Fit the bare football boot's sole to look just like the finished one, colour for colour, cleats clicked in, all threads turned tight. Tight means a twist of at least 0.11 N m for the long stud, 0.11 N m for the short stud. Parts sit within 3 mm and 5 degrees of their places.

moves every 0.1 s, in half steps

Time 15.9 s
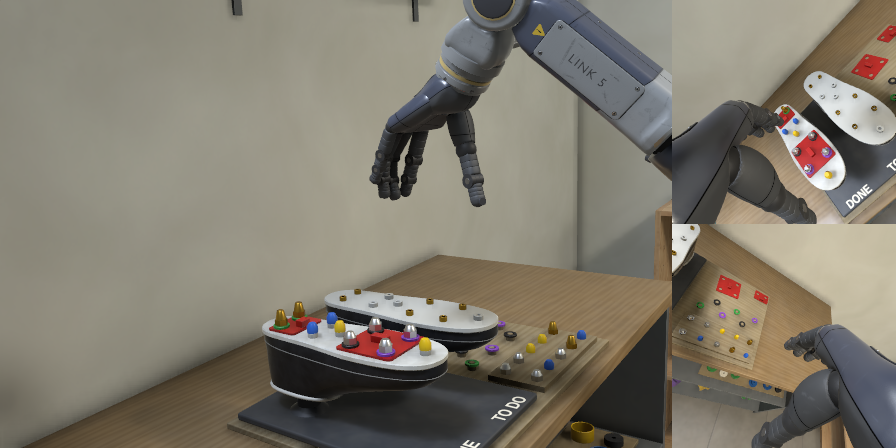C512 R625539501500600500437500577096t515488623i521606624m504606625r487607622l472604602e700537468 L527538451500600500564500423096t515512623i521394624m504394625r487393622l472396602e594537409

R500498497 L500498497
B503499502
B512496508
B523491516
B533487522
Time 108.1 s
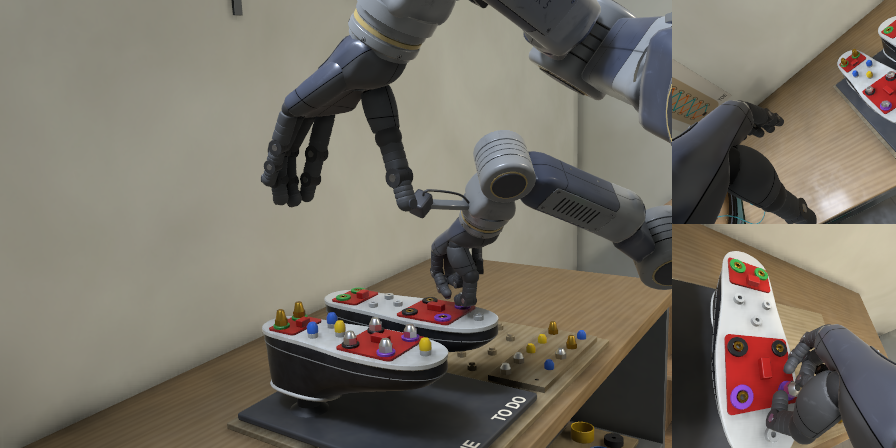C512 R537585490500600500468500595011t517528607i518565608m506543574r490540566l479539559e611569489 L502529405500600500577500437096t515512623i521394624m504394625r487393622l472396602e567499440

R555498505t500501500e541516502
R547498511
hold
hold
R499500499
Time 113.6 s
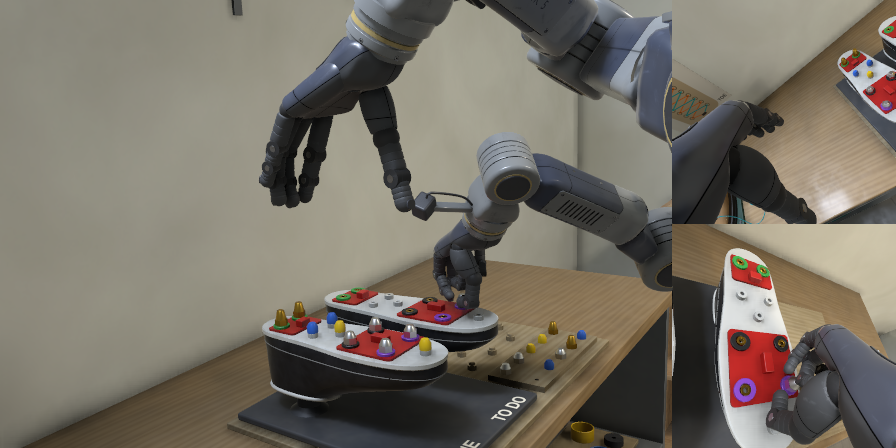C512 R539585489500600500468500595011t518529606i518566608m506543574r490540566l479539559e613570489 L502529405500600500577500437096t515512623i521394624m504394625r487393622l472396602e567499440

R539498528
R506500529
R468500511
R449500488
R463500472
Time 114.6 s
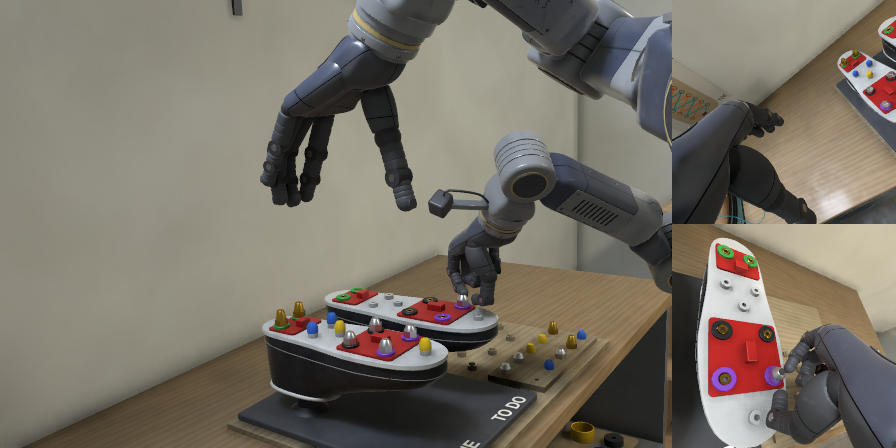C512 R544585492500600500468500595011t518529606i518565608m506543574r490540566l479539559e617571490 L502529405500600500577500437096t515512623i521394624m504394625r487393622l472396602e567499440

R468500514
R449500488
R462498470
R494500468
R533500484
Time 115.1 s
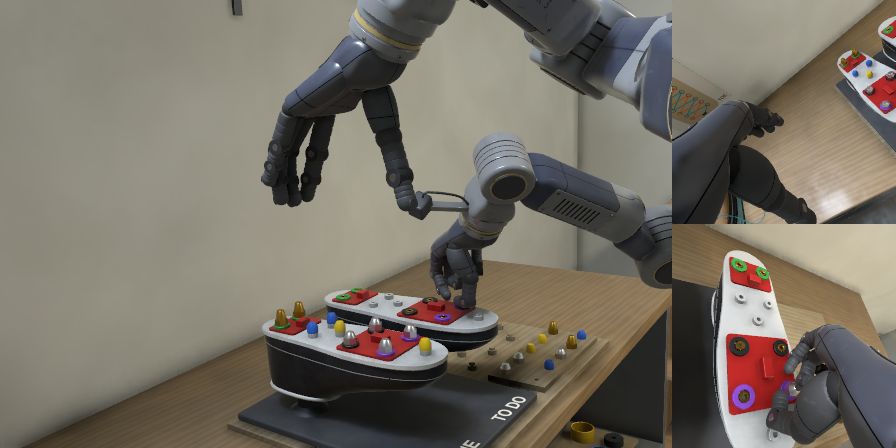C512 R537586489500600500468500595010t518529606i518565608m506543574r490540566l479539559e611569489 L502529405500600500577500437096t515512623i521394624m504394625r487393622l472396602e567499440

R553498508
R539498528e532506510
R514500532e512494514
R472498513
R450500489
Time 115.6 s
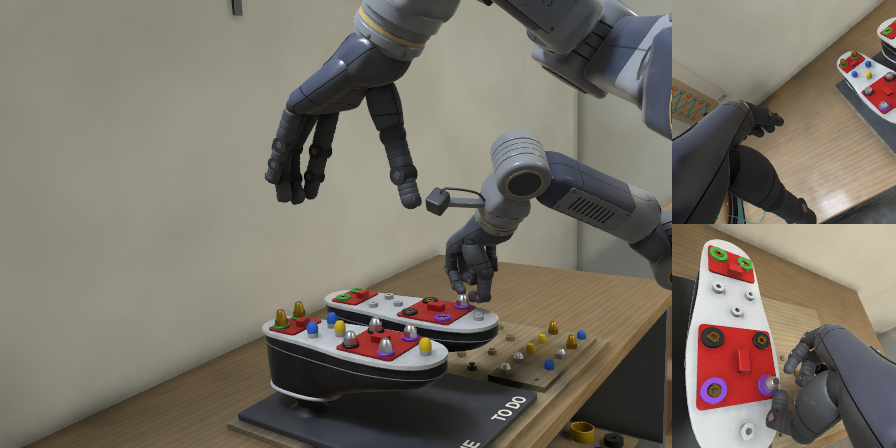C512 R542586494500600500468500595011t515528607i518565608m506543574r490540566l479539559e616570491 L503528405500600500577500437096t515512623i521394624m504394625r487393622l472396602e567499440

R464498480
R485500481t509501499
R510502493t503501499
R523498499
R520496502t499500500
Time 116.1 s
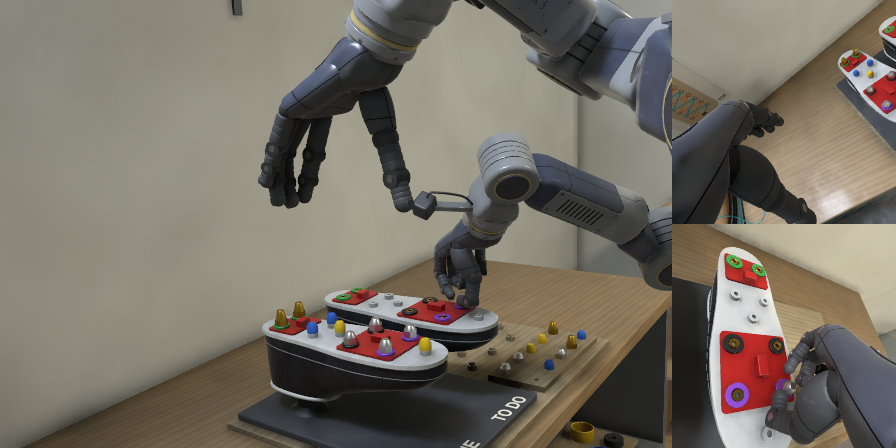C512 R539586491500600500468500595010t518529606i518565608m506543574r490540566l479539559e614570490 L502529405500600500577500437096t515512623i521394624m504394625r487393622l472396602e567499440

hold
hold
hold
hold
hold
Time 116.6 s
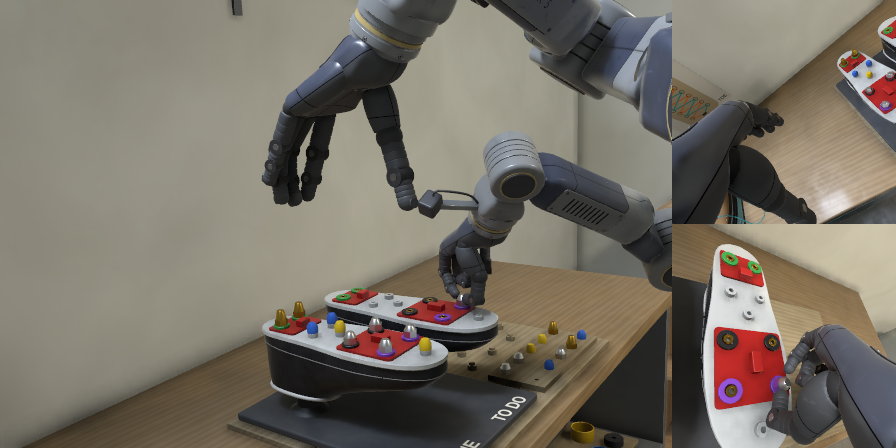C512 R540586492500600500468500595010t517529606i518565608m506543574r490540566l479539559e614570490 L502529405500600500577500437096t515512623i521394624m504394625r487393622l472396602e567499440

R501500499500468500500i500501500
R500502500500434500500e556506519
R501502501500422500500
R501502501500420500500
R500500500500420500500e557496517
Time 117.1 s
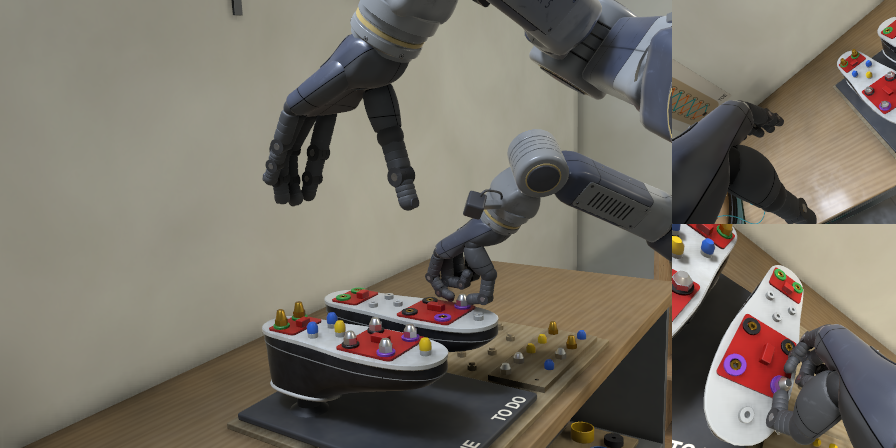C512 R540586492500600500424500565011t517529606i518566608m506543574r490540566l479539559e627571493 L503529405500600500577500437096t515512623i521394624m504394625r487393622l472396602e567499440

R499500499500426500500
R499500499499454501500
hold
hold
hold
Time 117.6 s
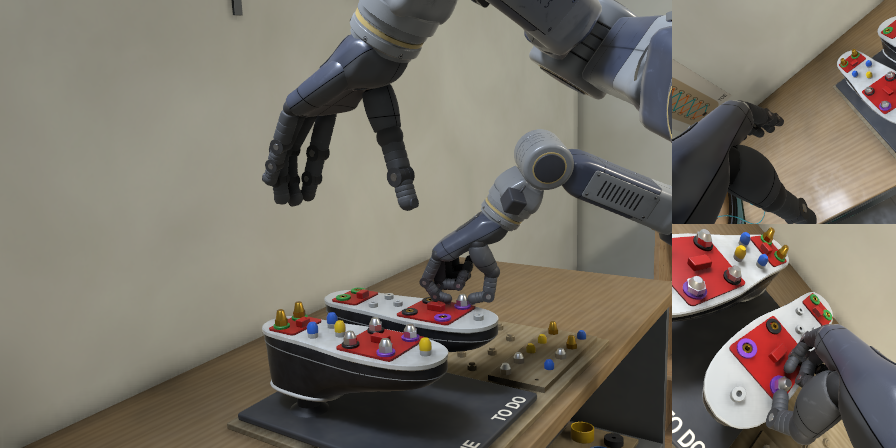C512 R539586492500600500406500534011t517529606i518566608m506543574r490540566l479539559e633570495 L502529405500600500577500437096t515512623i521394624m504394625r487393622l472396602e567499440

Rt500505500i500495500
hold
Rt500502500i500495500
Rt500498500i500495500
Ri501495500
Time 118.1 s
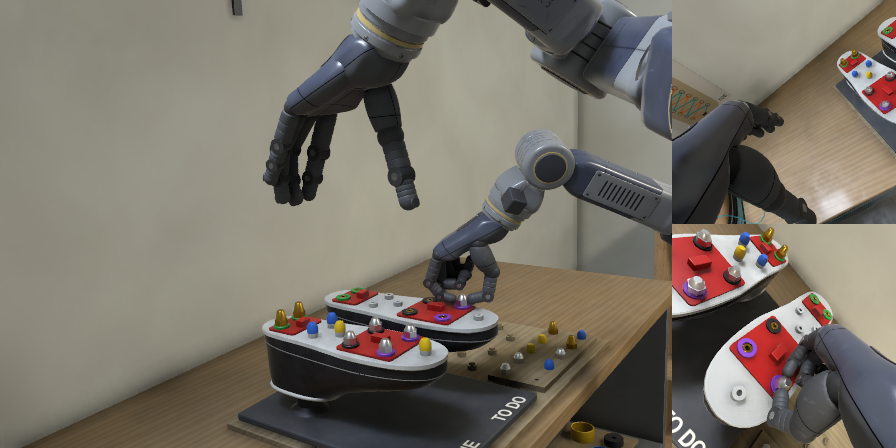C512 R540586492500600500406500534007t517530607i518559608m506543574r490540566l479539559e633570495 L502529405500600500577500437096t515512623i521394624m504394625r487393622l472396602e567499440

Ri501495500
Rt501503499i501497498
R503498497t501513495i502490494m500500498r500500498l500500498
Rt502520490i503484488m500500497r500500497
Rt502521488i504482487m500500497r500500497l501500497
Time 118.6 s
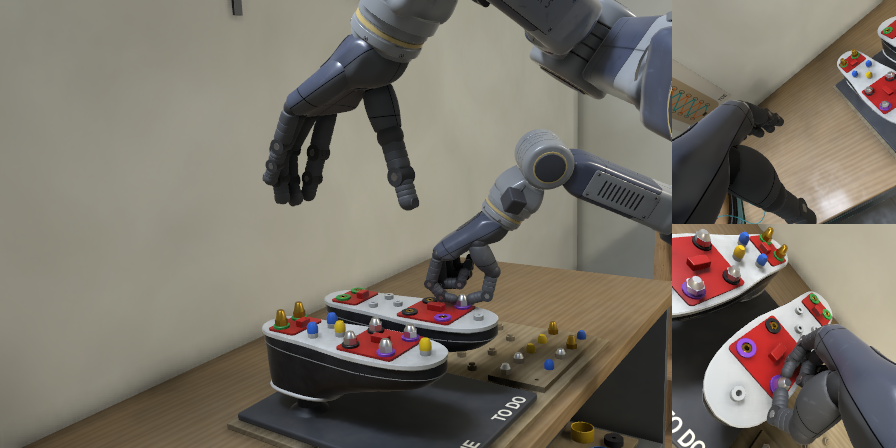C512 R540586492500600500406500535004t518531607i519558608m506543572r490540563l479539558e633570495 L502529405500600500577500437096t515512623i521394624m504394625r487393622l472396602e567499440

R500500497500516500500t502522487i504479486m500500497r500500497
R501500496501548499500i504479485m500500497r500500497l501501498
R503500497501574499500m500500497r500500497l500500498e456504486
R503500497500588500500m500500497r500500497l500500498
R504500498501590501500
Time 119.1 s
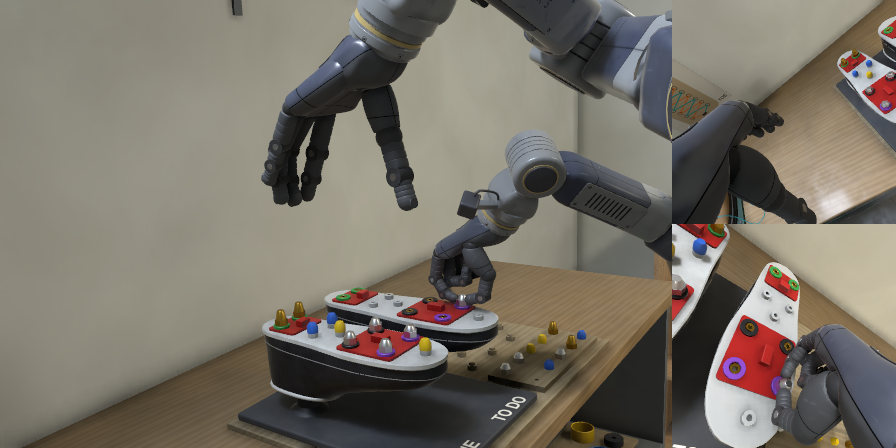C512 R540586492500600500439500579003t514532607i519558609m506543567r490540559l479539554e624571492 L502529405500600500577500437096t515512623i521394624m504394625r487393622l472396602e567499440

R504500496501586501500t506521486m500500497r500501498l500501498e429492483
R504500496500564500500
R504500496500532500500t509521486m500500497r500501498l500501498
hold
hold
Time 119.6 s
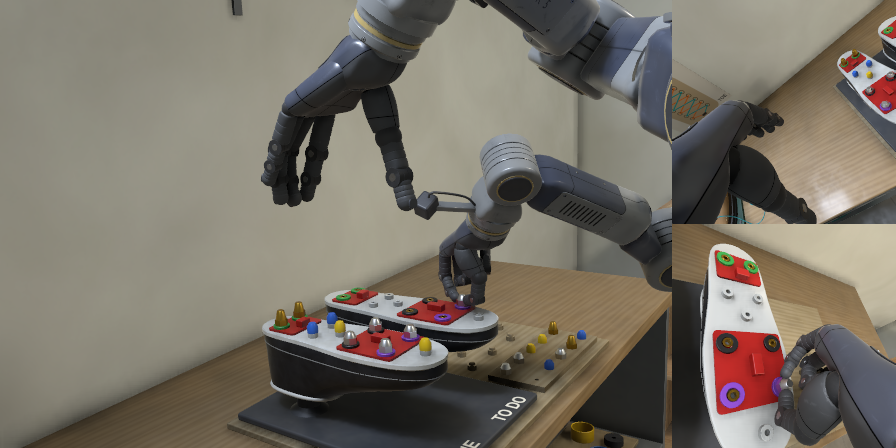C512 R540586492499600500472500596003t511533608i519558609m506543564r491541557l478541552e614570489 L502529405500600500577500437096t515512623i521394624m504394625r487393622l472396602e567499440

Rt511521485m500501499r499501499l500501499
R503498497500500500500
hold
Rm500501500r500502500
hold
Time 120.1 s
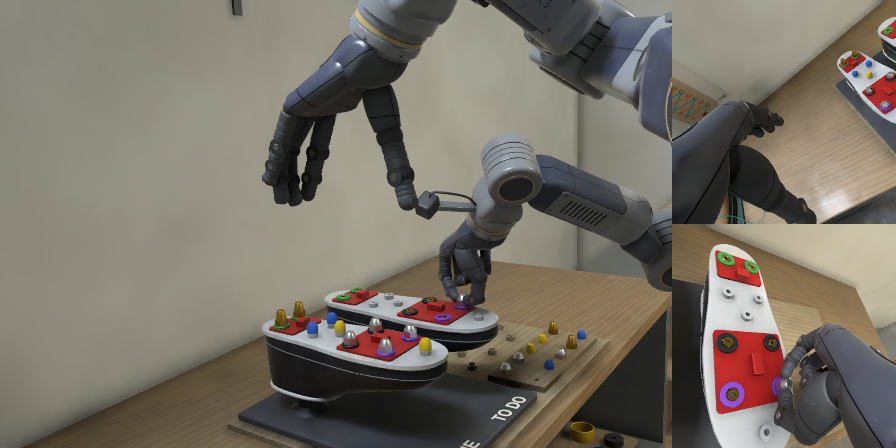C512 R540586492499600500472500596004t512533608i519558609m506545563r490543556l478542551e614570489 L502529405500600500577500437096t515512623i521394624m504394625r487393622l472396602e567499440

R501498499500500500500
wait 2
Rt511522484
Rt509516491i502484490
Rt503505498i500495498
Rt500499500i500501500
Rt500497500i500502500
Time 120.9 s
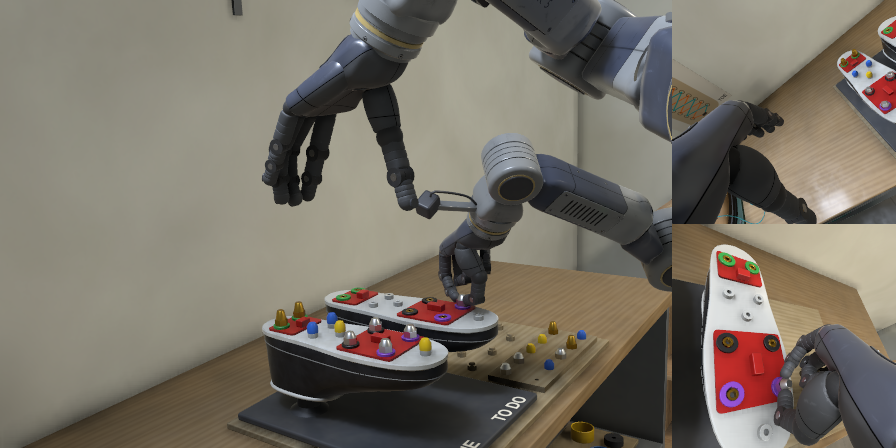C512 R540586492499600500471500596004t512532608i519559610m506545563r490543556l478542551e614570490 L502529405500600500577500437096t515512623i521394624m504394625r487393622l472396602e567499440

Rt500496501i500504500
R501500499t500495501i500506500m500500501
Rt503495500i499508499m500499505r500500503l500499501
Rt504498498i499505498m500498507r500498506l501498505
Rt504500498i499502498m500498508r500496505l500499504
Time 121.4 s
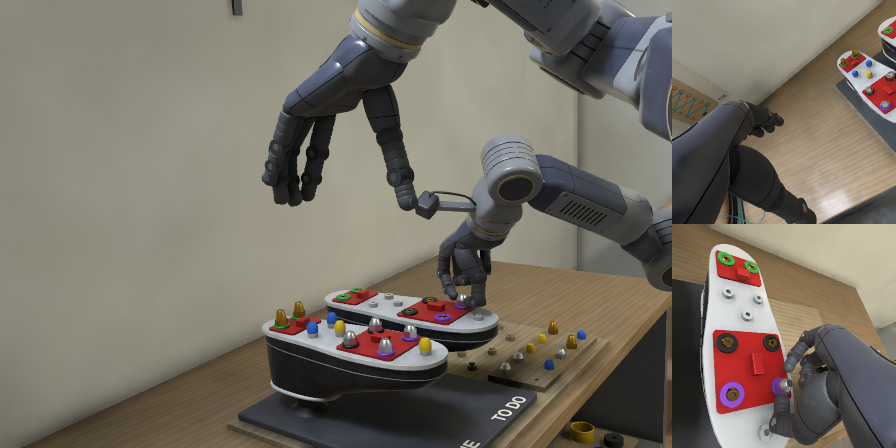C512 R540586492499600500472500596015t514526608i518567609m506544567r490543559l478540553e614570489 L502529405500600500577500437096t515512623i521394624m504394625r487393622l472396602e567499440

Ri499500499m500500506r500498505l500499503
R506496500r500500502l501498503
R516490506500498497500t501500500r500501503
R529490519500496497500m500500501r500500502l501499502
R550510535500488500500l500500501
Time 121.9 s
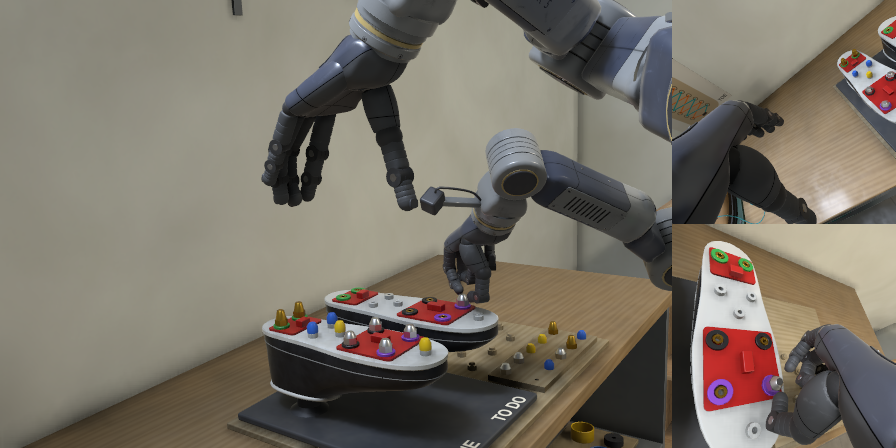C512 R543585494500600500470500595014t517527607i518567607m506544573r490541565l479538558e616570490 L502529405500600500577500437096t515512623i521394624m504394625r487393622l472396602e567499440

R564540545500482500500r500499501l500501501
R563566544500480500500e609542467
R553582537500480500500r500500501l500501501e602538447
R536590525500480500500e582534434
R522586515501482501500l500500501e559526435
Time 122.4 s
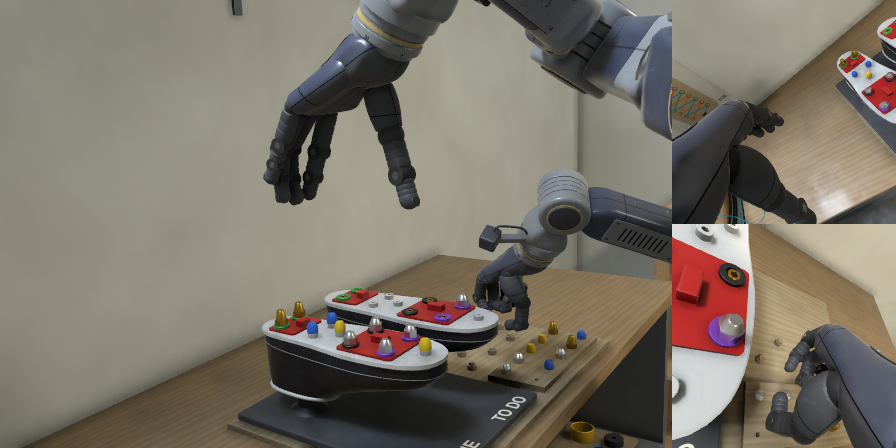C512 R557603505500600499453501588014t517527607i518567607m506544574r490540566l479539559e643581479 L503529405500600500577500437096t515512623i521394624m504394625r487393622l472396602e567499440

R512570505501488501500
R504548501500492500500
R501524499
hold
hold
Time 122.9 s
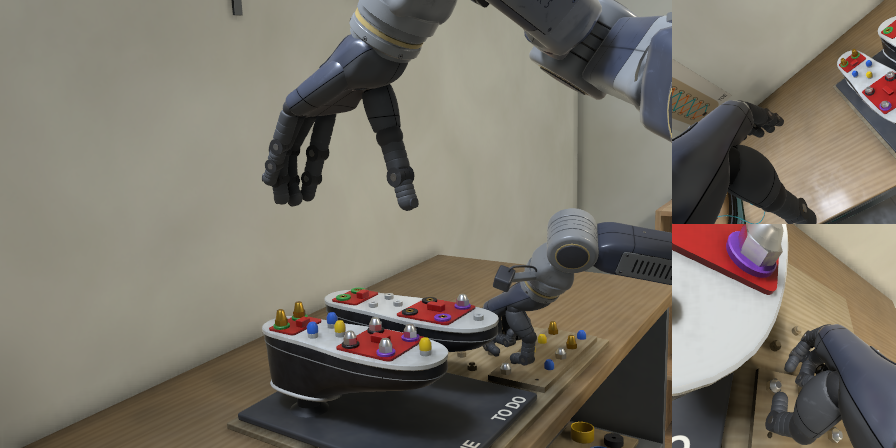C512 R558614505500600499447500585014t517527607i518567607m506544574r490540566l479539560e648583471 L502529405500600500577500437096t515512623i521394624m504394625r487393622l472396602e567499440

hold
R501508499
R501518499
R501522499
R501520499
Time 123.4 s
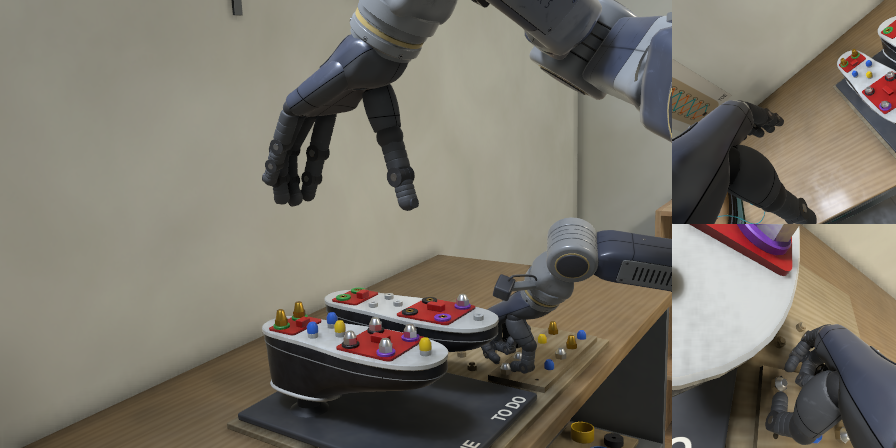C512 R558618506500600499447501585014t517527607i518567607m506544574r490540566l479539560e648584470 L502529405500600500577500437096t515512623i521394624m504394625r487393622l472396602e567499440

R501514499
R501508499
hold
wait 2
Rt500505500i500495501
hold
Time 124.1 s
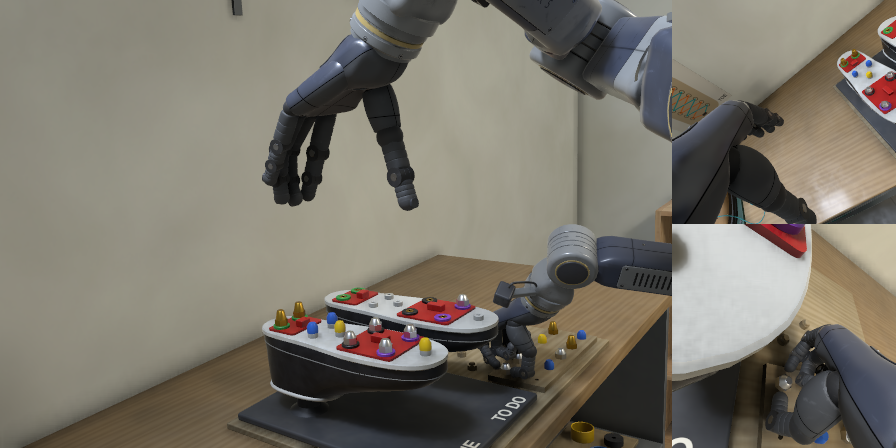C512 R558620506500600500447500585012t517527607i518566608m506544574r490540566l479539560e649584468 L502529405500600500577500437096t515512623i521394624m504394625r487393622l472396602e567499440

Ri500495500
Ri501495500
Rt501501500i501495500
Rt500502500i500497500
Rt500500499i500498499r500500499
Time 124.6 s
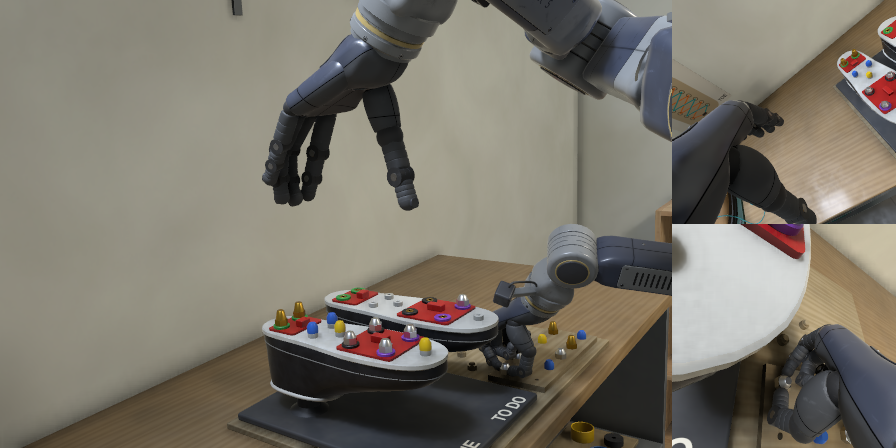C512 R558620506500600500447500585005t517531607i518560608m506544574r490540566l479539560e648584468 L502529405500600500577500437096t515512623i521394624m504394625r487393622l472396602e567499440

Rt500504497i500496497m500500497r500500497l500501498
Rt501506496i501494496l501500497
Rm500500497r500500497l501501497
R501486499t501507497i502492497m500500497r500500497l501501497
R501466499m500500497r500500497
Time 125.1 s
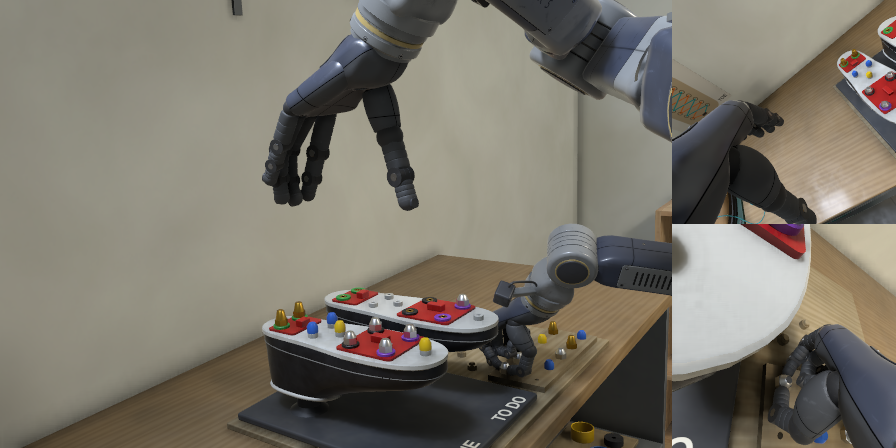C512 R558619506500600499447500585004t518533606i518560607m506544570r490540562l479540556e648584469 L502529405500600500577500437096t515512623i521394624m504394625r487393622l472396602e567499440

R497438497501496499500m500500497r500500497l500500498
R491414495501486499500m500500497r500500497l500500498e486480560
R480402490500480500500e475470578
R467398483500478500500i500492496m500500497r500501497l500501498e457460585
R449402475500476500500e439452585
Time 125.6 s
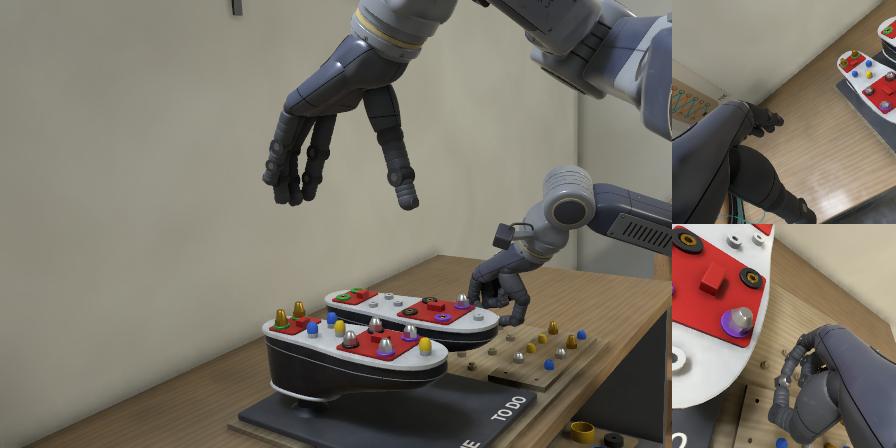C512 R554597504501600500437500578004t518533606i519559608m506544566r490541558l479540553e642578485 L502529405500600500577500437096t515512623i521394624m504394625r487393622l472396602e567499440

R434412469500476500500e423448576
R422426464499476501500m500501498r499501499l500501499e413446559
R413440458499476501500e410446542
R409460457500478500500e413452526
R409486457500478500500r500502499e424464509
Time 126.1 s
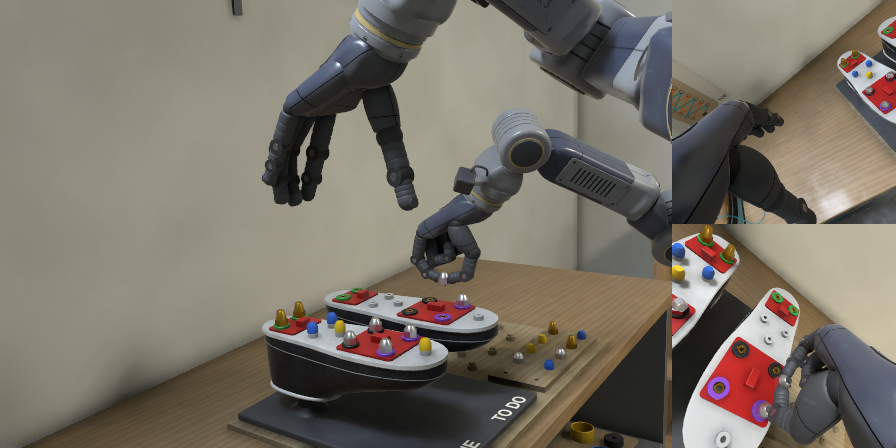C512 R532579494501600500421501561004t518533606i518559608m506545563r490542556l478542551e619563499 L502529405500600500577500437096t515512623i521394624m504394625r487393622l472396602e567499440

R428508466500482503500e449482497
R457528479500488503500e480500490
R483530489e498508490
R497516497
R503504500
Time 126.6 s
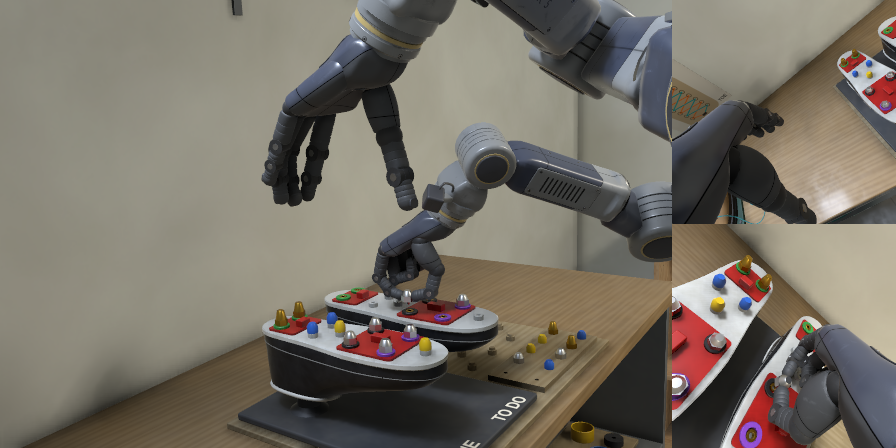C512 R521583489500600500415500553004t518533606i518559608m506545563r490543556l478542551e612562498 L502529405500600500577500437096t515512623i521394624m504394625r487393622l472396602e567499440

hold
hold
R503504500
R504510498
R504512498
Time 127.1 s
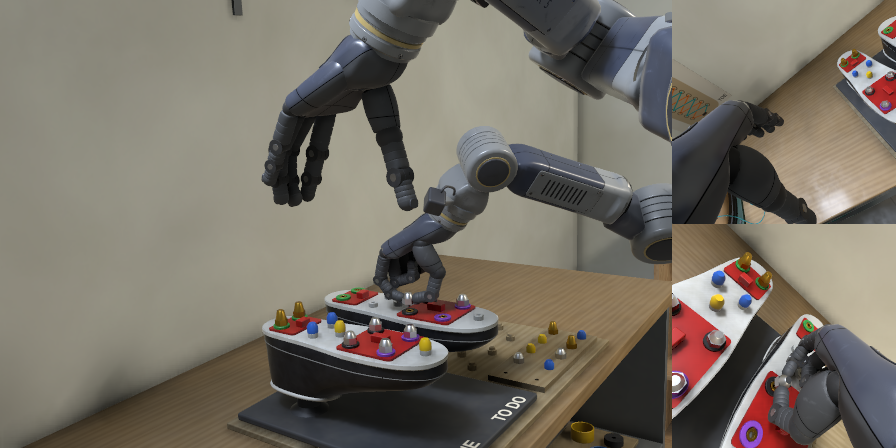C512 R521584490500600500416500553004t518533606i518559608m506545563r490543556l478542551e613562497 L502529405500600500577500437096t515512623i521394624m504394625r487393622l472396602e567499440

R504508498
R501506499
R501504499500504500500
R501502499500524500500
R503500497500548500500
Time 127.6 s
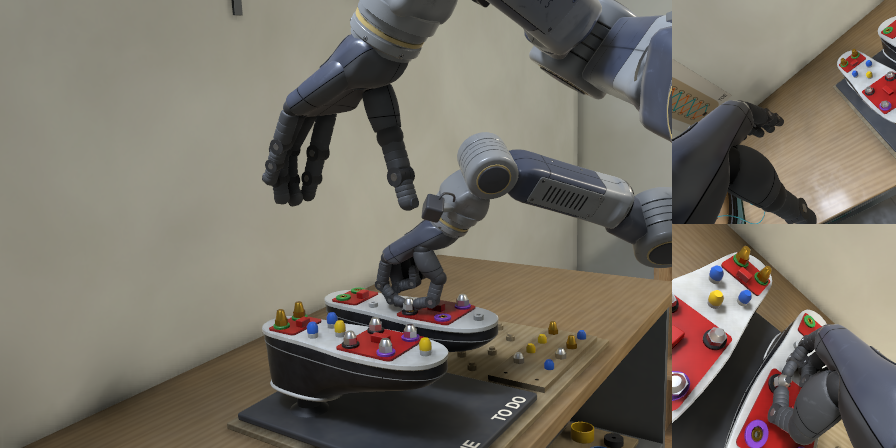C512 R521586490500600500420500560004t518533606i518559608m506545563r490543556l478542551e612563496 L502529405500600500577500437096t515512623i521394624m504394625r487393622l472396602e567499440

R503500497500564500500
R504500496500570500500e447490475
R504500496500568500500
R504500496500560500500
R503500497501536499500
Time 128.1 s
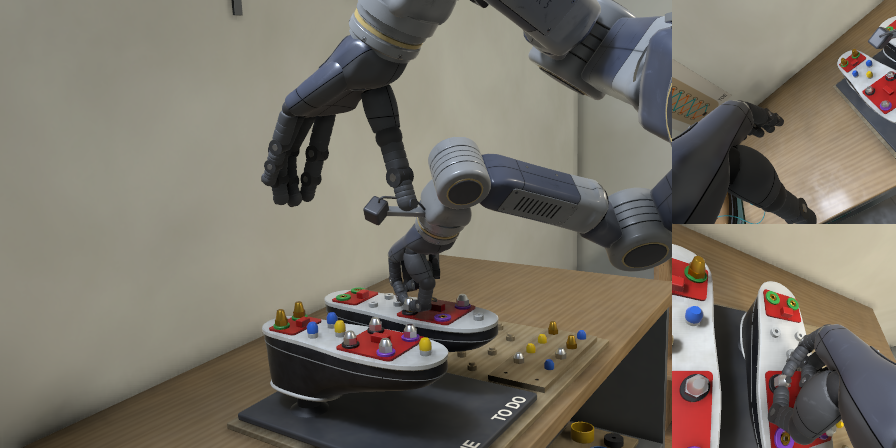C512 R522586489500600500468500595004t518533606i518559608m506545563r490543556l478542551e600562489 L502529405500600500577500437096t515512623i521394624m504394625r487393622l472396602e567499440

R503500497
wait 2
Rt500503499i501496498
Rt499500500i500499500
Rt500498500i500501500
Rt500497500i500503500
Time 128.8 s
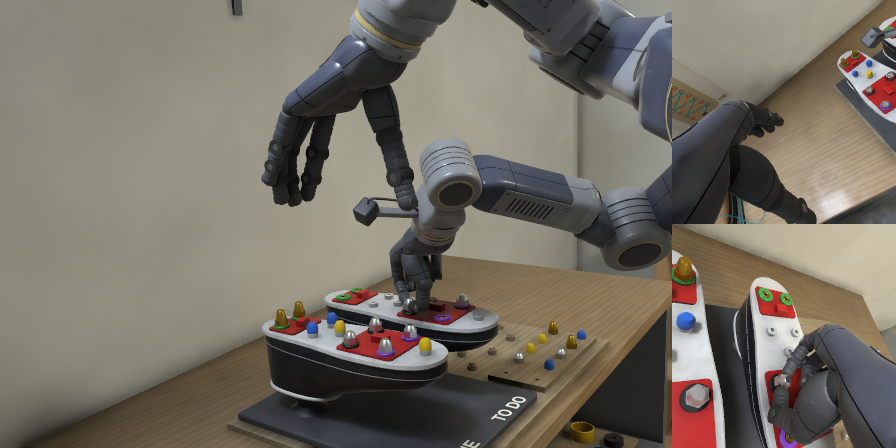C512 R522586489501600500473500596006t518532606i518561608m506545563r490543556l478542551e598561488 L502529405500600500577500437096t515512623i521394624m504394625r487393622l472396602e567499440

Rt500496500i500504499
hold
Rt500499500i499503500m500500502r500499501l500499501
Rm500499506r500499502l500500503
R493496496500498500500r500498506l500499504
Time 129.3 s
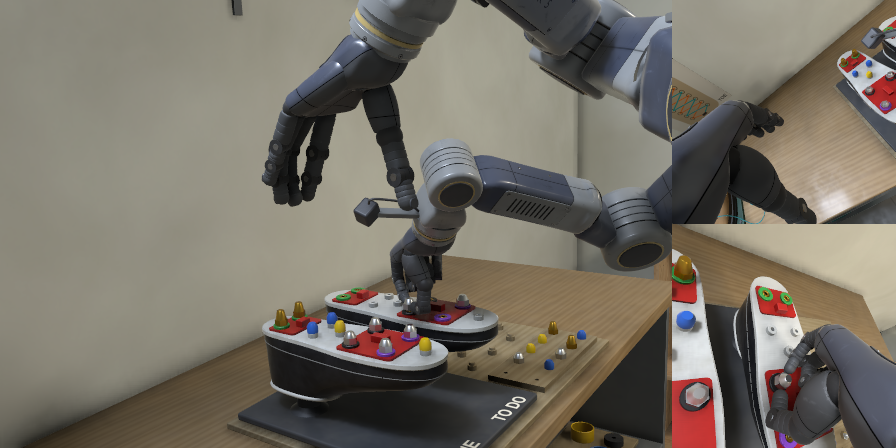C512 R522586489501600500473500596011t518529606i517565608m506544567r490542557l478541553e598561488 L502529405500600500577500437096t515512623i521394624m504394625r487393622l472396602e567499440

R478490488500494500500m500500506r500499504l501497504
R478490483499492501500m500500506r500498506l501498505
R492494482r500499505
R517496491501500501500m500500503
R546498507r500500502l500500501e532514516
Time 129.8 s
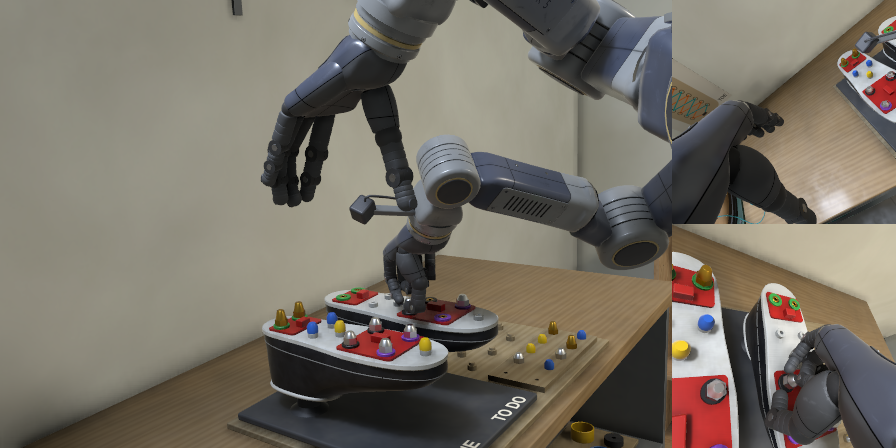C512 R520585486499600500469499595012t518529606i517568609m506544574r490540565l479539559e596560487 L502529404500600500577500437096t515512623i521394624m504394625r487393622l472396602e567499440

R546500523i500499500l500500501
R524500533
R487498523
R455500499
R454500477
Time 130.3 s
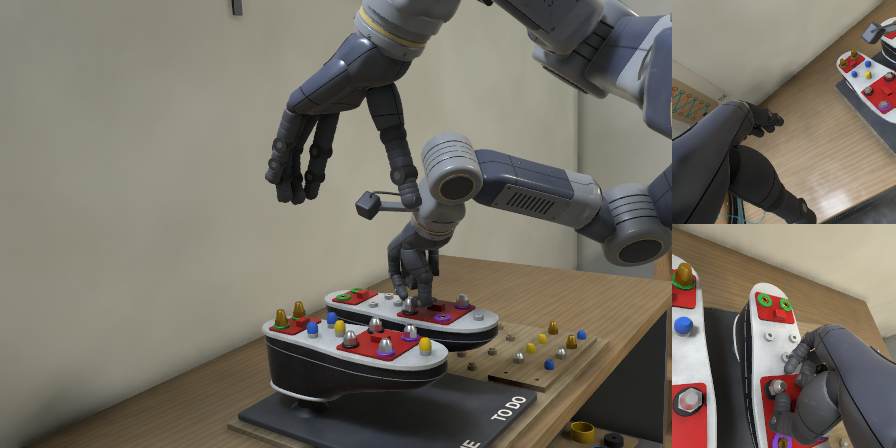C512 R520585490500600500469500595012t516528607i517565608m506544574r490540566l478539560e598560490 L503528405500600500577500437096t515512623i521394624m504394625r487393622l472396602e567499440

R477500468
R515500475
R549498496
R553498510
R536500506
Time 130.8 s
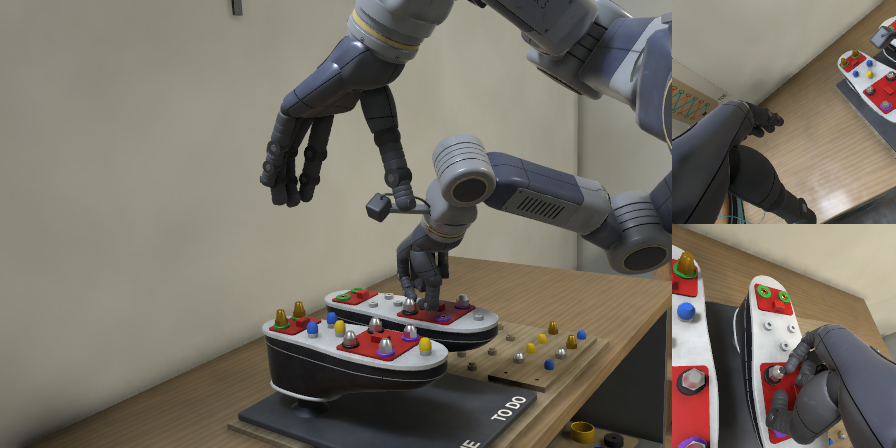C512 R525585488500600500469500595011t518529606i517566608m506544574r490540566l478539560e601563489 L502529405500600500577500437096t515512623i521394624m504394625r487393622l472396602e567499440

Ri500498499
hold
hold
hold
R494498516
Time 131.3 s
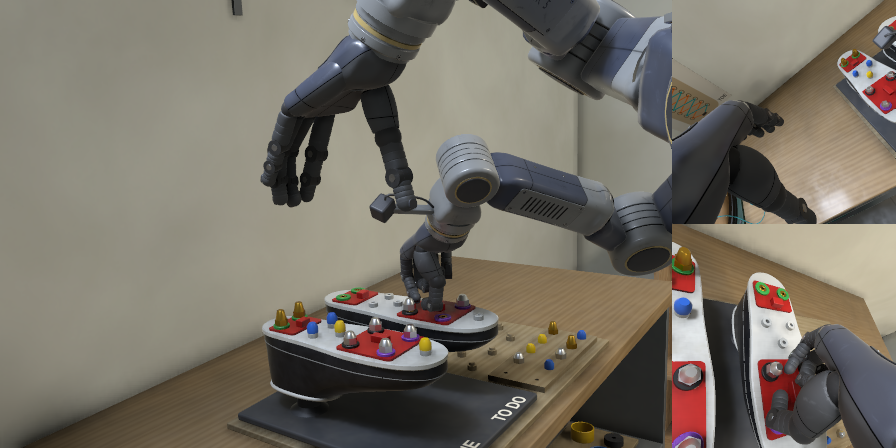C512 R525585488500600500469500595011t518529606i518565608m506544574r490540566l478539560e601563489 L502529405500600500577500437096t515512623i521394624m504394625r487393622l472396602e567499440

R484498529e493484513
R465500514
R451500488
R465500470
R494502468500500500500t503502499
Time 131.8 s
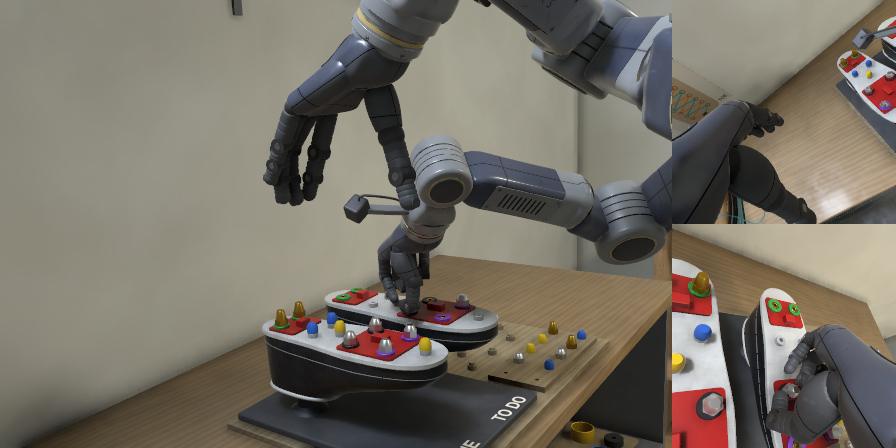C512 R517585487500600500469500595011t518528607i518565608m506544574r490540566l478539560e595559488 L502529405500600500577500437096t515512623i521394624m504394625r487393622l472396602e567499440

R532500486t501501499
R554496509t500501500
R541498527t499500500
R508498529
R469498513
